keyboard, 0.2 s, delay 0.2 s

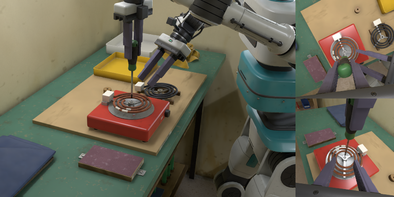R 19 548 1190, -59 70 -39, -55 0 84, 50. L -30 443 1160, 0 100 1, 63 0 78, 33. Base. Camera 714, 2 46 89, 100 -4 0

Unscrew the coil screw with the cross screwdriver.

L> f9 q12 x33
